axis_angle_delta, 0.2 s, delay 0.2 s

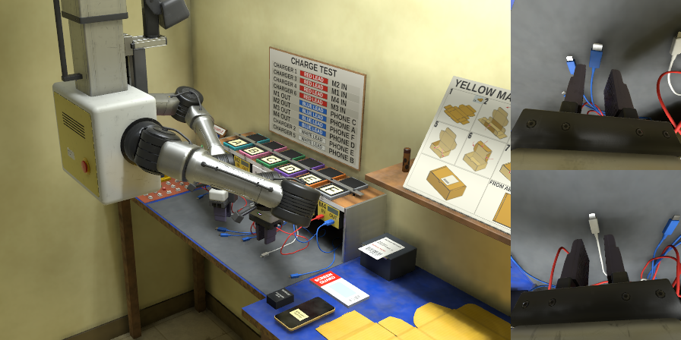R 373 -246 886, 0 0 -100, -13 99 0, 23. L 354 -38 879, 0 0 -100, 83 56 0, 27. Camera -680 -1661 1854, 54 75 -39, 81 -58 0

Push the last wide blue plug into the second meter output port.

right position: 0.0 0.0 -0.5; rotation: 0.00 0.00 1.00 0.5
left position: 0.0 0.0 0.0
